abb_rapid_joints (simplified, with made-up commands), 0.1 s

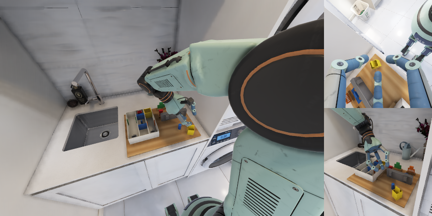R joints -16 6 107 -33 91 -70, 332 -40 226, -28 -61 -74, -19 79 -59, 43, tips 0 -31 147, 24 14 147, -24 14 147. Torso joints 274. Base. Head -18 43. Camera 52 185 609, 69 -22 -69, -31 -95 0
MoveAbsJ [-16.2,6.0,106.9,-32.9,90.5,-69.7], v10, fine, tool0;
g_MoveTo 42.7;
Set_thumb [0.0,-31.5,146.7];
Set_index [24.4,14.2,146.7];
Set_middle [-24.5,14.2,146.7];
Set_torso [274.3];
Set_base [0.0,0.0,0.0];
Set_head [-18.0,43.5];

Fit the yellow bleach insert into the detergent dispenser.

MoveAbsJ [-11.1,6.4,105.4,-28.2,87.5,-60.8], v300, fine, tool0;
g_MoveTo 15.4;
Set_thumb [0.0,-25.5,145.7];
Set_index [17.4,10.2,144.7];
Set_middle [-17.5,10.2,144.7];
